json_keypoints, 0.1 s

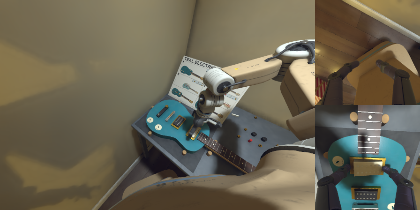R 283 -308 826, -2 1 -100, -50 87 2, 77, tips 0 -49 146, 0 45 147. L 50 331 430, 0 0 -100, 84 -54 0, 40, tips 0 28 146, 0 -28 147. Base. Head -20 49. Camera 95 -27 1343, 62 -23 -75, -34 -94 0
{"right": {"points": [285.1, -309.4, 945.6, 307.4, -350.2, 824.8, 258.8, -266.2, 826.4], "thumb": [0.0, -49.0, 146.1], "index": [0.0, 44.6, 146.6]}, "left": {"points": [50.2, 330.8, 550.4, 75.4, 314.4, 430.4, 25.2, 346.8, 430.3], "thumb": [0.0, 28.4, 146.0], "index": [0.0, -27.9, 146.5]}, "base": [0.0, 0.0, 0.000], "head": [-0.351, 0.849]}

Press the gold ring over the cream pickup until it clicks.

{"right": {"points": [284.8, -310.1, 955.3, 310.1, -356.0, 834.4, 255.6, -262.0, 836.2], "thumb": [0.0, -54.0, 146.1], "index": [0.0, 52.7, 146.6]}, "left": {"points": [50.4, 330.9, 550.3, 75.7, 314.6, 430.3, 25.3, 347.1, 430.2], "index": [0.0, -28.3, 146.3]}}
